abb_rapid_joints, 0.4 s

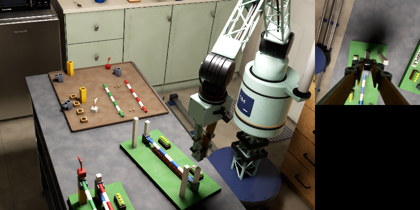R joints -36 41 81 -1 59 -66, 749 508 213, 0 -2 -100, 98 21 0, 23. Torso joints 155. Base. Camera 1380 1344 1122, -38 -72 -58, -91 41 9
MoveAbsJ [-35.5,41.2,80.8,-1.0,58.6,-66.2], vmax, fine, tool0;
g_MoveTo 22.5;
Set_torso [155.0];
Set_base [0.0,0.0,0.0];

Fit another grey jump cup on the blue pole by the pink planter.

MoveAbsJ [-35.7,42.2,82.3,-0.2,55.5,-66.5], vmax, fine, tool0;
g_MoveTo 13.8;
Set_base [-0.1,0.0,0.0];
